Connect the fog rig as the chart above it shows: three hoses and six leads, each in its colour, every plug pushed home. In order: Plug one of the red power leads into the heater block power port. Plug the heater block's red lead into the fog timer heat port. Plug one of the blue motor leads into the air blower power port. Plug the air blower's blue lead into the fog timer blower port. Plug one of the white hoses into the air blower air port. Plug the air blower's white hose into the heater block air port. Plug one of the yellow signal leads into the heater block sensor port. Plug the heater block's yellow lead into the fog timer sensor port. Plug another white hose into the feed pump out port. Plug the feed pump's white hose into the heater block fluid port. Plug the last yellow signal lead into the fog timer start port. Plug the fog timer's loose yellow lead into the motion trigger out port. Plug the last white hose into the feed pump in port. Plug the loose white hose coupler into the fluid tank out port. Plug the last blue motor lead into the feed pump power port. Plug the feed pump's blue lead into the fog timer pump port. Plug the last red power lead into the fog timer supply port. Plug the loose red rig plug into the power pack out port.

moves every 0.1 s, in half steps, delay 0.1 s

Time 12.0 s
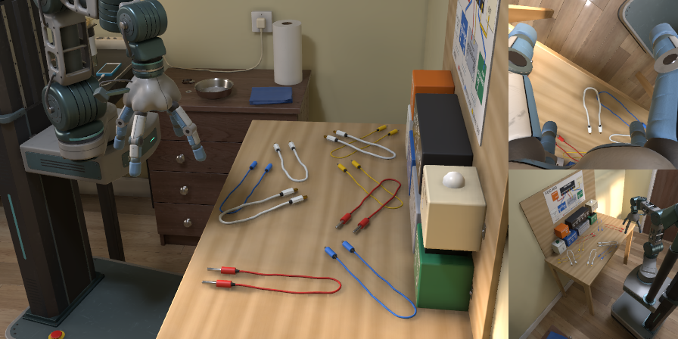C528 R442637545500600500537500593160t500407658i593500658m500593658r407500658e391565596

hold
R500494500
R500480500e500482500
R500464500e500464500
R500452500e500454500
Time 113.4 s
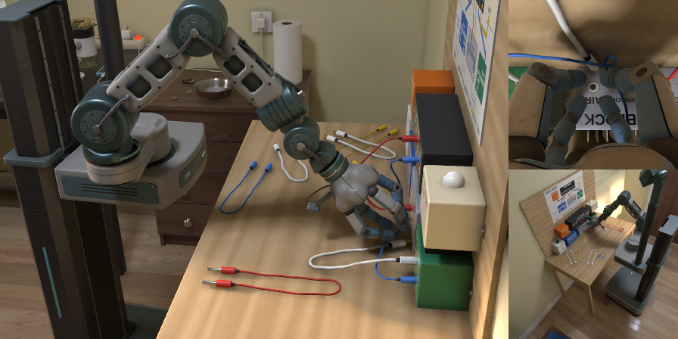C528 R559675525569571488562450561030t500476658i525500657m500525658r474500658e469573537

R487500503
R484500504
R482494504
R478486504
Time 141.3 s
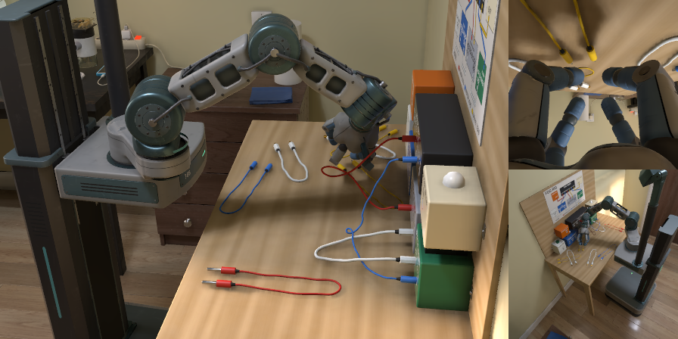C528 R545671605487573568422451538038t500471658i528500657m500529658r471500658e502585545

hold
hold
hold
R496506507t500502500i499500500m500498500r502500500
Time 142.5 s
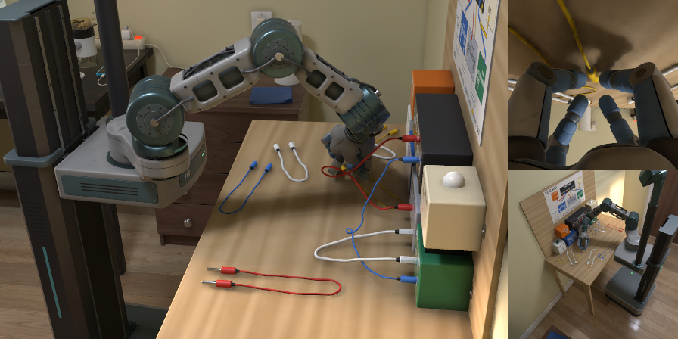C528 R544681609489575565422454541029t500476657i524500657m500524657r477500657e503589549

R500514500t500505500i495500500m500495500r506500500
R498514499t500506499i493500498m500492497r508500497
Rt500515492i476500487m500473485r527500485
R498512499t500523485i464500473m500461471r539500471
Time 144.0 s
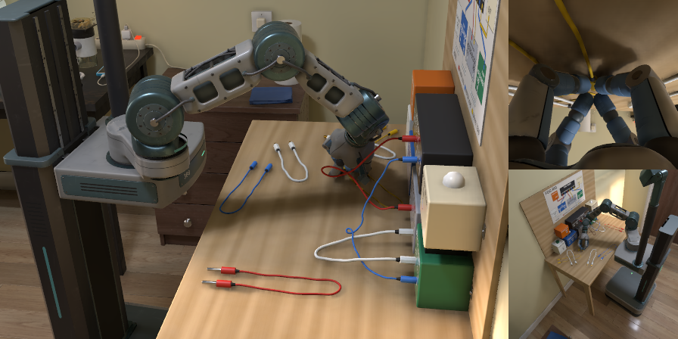C528 R544683609490575565421454541017t500481654i517500654m500517654r483500654e504590549

R500482494501500502500t500485505i516500505
R503470490503500503500t500488504i513500504m500502501
R504462485506500502500t500493502i506500502
R505460481t500503499i497500499
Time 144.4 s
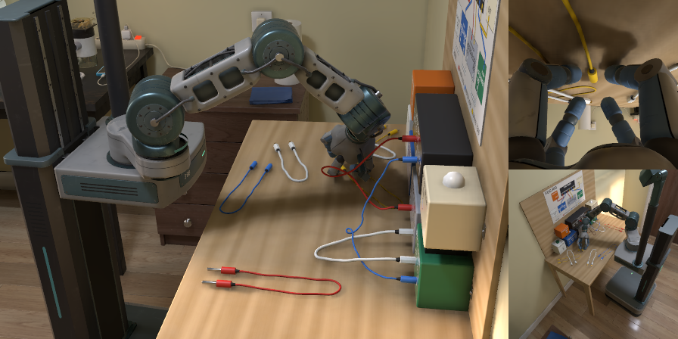C528 R545680608489575566422453540043t500466659i534500659m500528657r472500658e504589548

R505470481t500507498i494500498
R505482489i494500498
R503492495
R501498498i498500500
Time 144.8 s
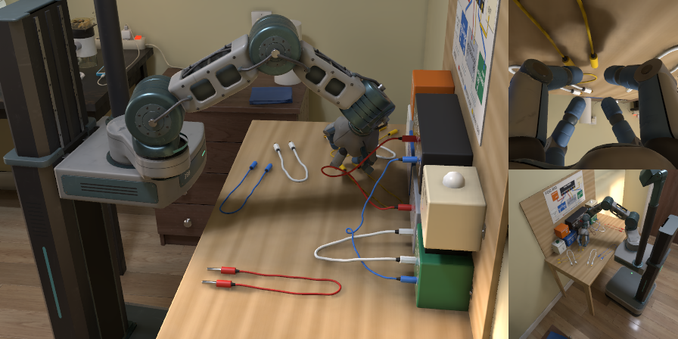C528 R546673605489574567422452540039t500470658i530500658m500529658r472500658e502586546

hold
hold
hold
R498506506t500503499i495500498m500495498r505500498
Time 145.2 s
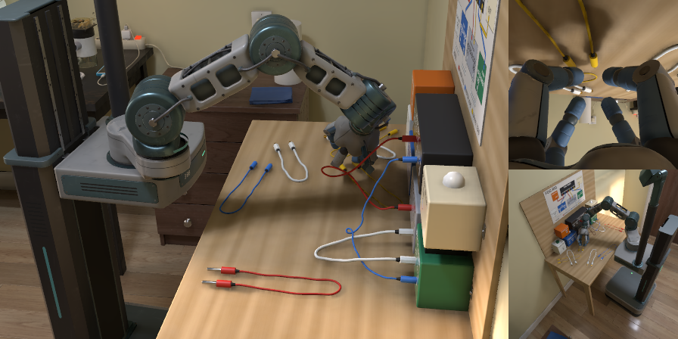C528 R546673605489573567422452540039t500471657i529500658m500529658r472500658e502586546

R496512514502502501500t500514494i479500490m500479490r521500490
R496524522t500505498i492500497m500492497r508500497e502518509
R496530522500504500500t500513494i480500490m500480490r520500490
R496528515500504500500t500498501i502500502m500502502r498500502
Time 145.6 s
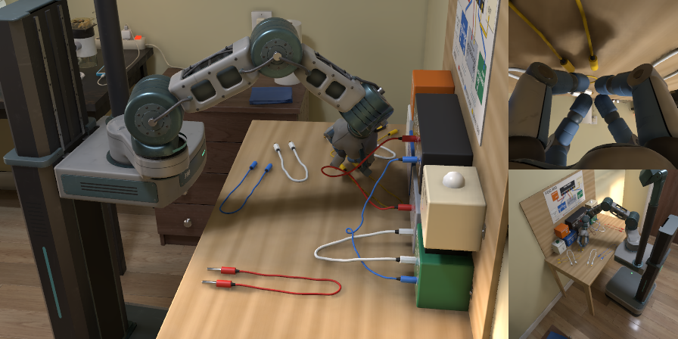C528 R545676608489573568422451540017t500480654i516500652m500516652r485500652e503588547

R498522508t500508497i489500495m500489495r511500495
R500520500t500492505i513500507m500513507r486500507
R500520500m500512506r487500506
R500518500
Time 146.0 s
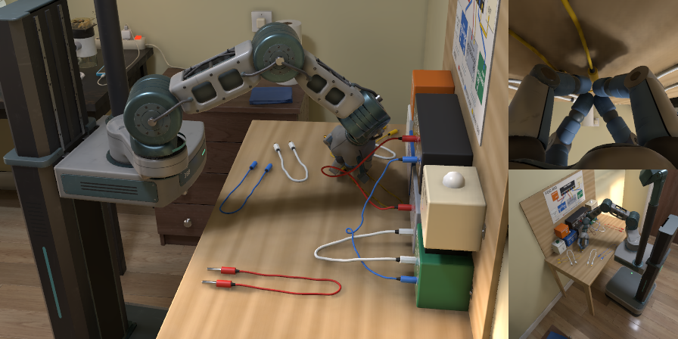C528 R545681609490573568423451541016t500481655i516500654m500516654r485500654e504591548

R500514500t500503501i499500502m500498502r502500502
R500512500t500505499i494500497m500493497r507500497
R500512500t500515492i476500486m500473485r526500485
R499512502t500523484i463500472m500462471r538500471
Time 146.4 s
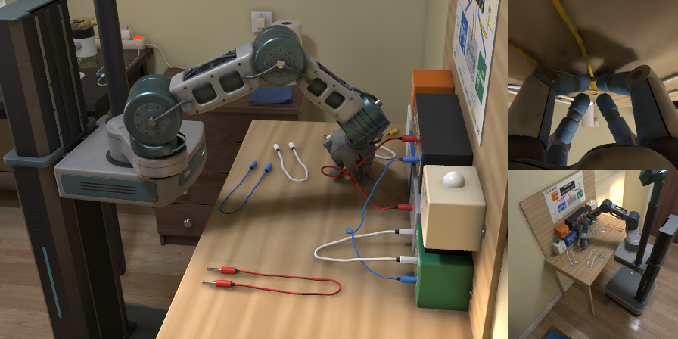C528 R545683609491573568423452541015t500483655i517500655m500517656r483500655e504592548

R498510501t500525482i461500468m500465470r535500471
Rt500524484m500469474r531500475
R498510499t500522486i464500471r530500475
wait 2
R500500500
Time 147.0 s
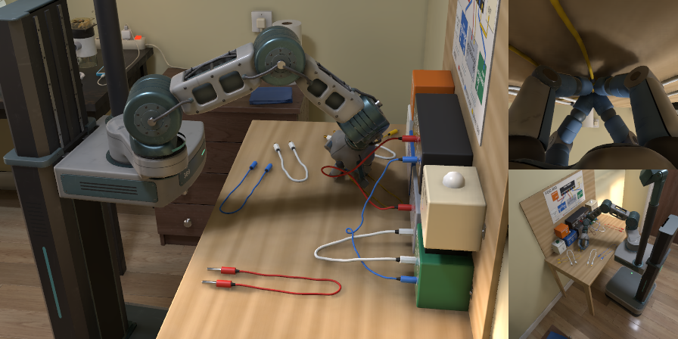C528 R545684609491573568423452541003t500486652i513500653m500508651r492500651e504592548

R498490499
R496480499
R490470497500502500500t500518489i469500477m500475481r525500481
R476458489500510500500t500513493i476500484m500482488r518500488
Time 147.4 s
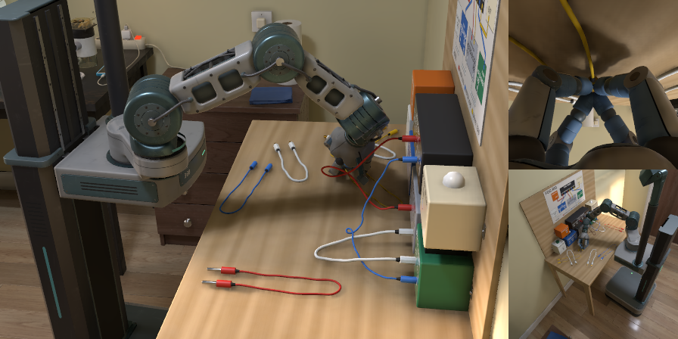C528 R544681609490573568423451542003t500486653i513500653m500508651r492500651e504591548

R458446478500520500500t500508496i483500490m500489493r511500493
R438440461498536499500t500506497i486500492m500491495r509500495
R429442450498548501500t500507497i485500492
R432452445498554501500t500509496i483500490m500488493r512500493
